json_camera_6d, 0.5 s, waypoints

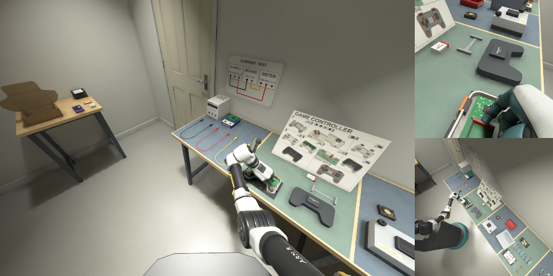R 312 198 758, 29 48 83, 74 44 -51, 30, tips 15 16 125, 15 77 125, 7 45 63, -10 42 56, -22 42 51. Base. Camera 691, 0 -76 -66
{"arm": {"position": [0.312, 0.198, 0.758], "rotation": [0.612, -0.758, 0.225, 0.737, 0.444, -0.509], "gripper": 0.030, "thumb": [0.015, 0.016, 0.125], "index": [0.015, 0.077, 0.125], "middle": [0.007, 0.045, 0.063], "ring": [-0.010, 0.042, 0.056], "little": [-0.022, 0.042, 0.051]}, "base": [0.000, 0.000, 0.000]}

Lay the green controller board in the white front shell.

{"arm": {"position": [0.311, 0.199, 0.759], "rotation": [0.612, -0.758, 0.225, 0.737, 0.444, -0.509], "gripper": 0.038, "thumb": [0.015, 0.010, 0.125], "index": [0.015, 0.082, 0.125], "middle": [0.007, 0.045, 0.063], "ring": [-0.011, 0.042, 0.056], "little": [-0.022, 0.042, 0.051]}, "base": [0.000, 0.000, 0.000]}
